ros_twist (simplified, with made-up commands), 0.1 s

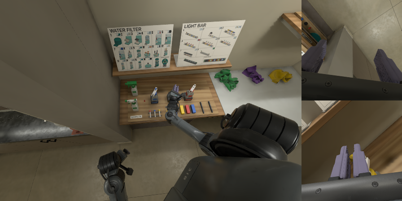R 358 -563 1102, 43 -89 -16, -85 -34 -40, 12. L 310 91 1148, 0 0 -100, 0 100 0, 94. Base. Head -50 65. Camera 199 -47 1886, 28 -33 -90, -77 -64 0

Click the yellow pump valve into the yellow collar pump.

right_twist: {linear: {x: 0.002, y: -0.028, z: -0.005}, angular: {x: -0.42, y: 0.28, z: -0.11}}
right_gripper: {position: 0.000}
left_twist: {linear: {x: 0.000, y: 0.000, z: 0.000}, angular: {x: 0.00, y: 0.00, z: 0.00}}
left_gripper: {position: 0.094}
cmd_vel: {linear: {x: 0.000, y: 0.000}, angular: {z: 0.00}}
head: {pan: 0.00, tilt: 0.00}
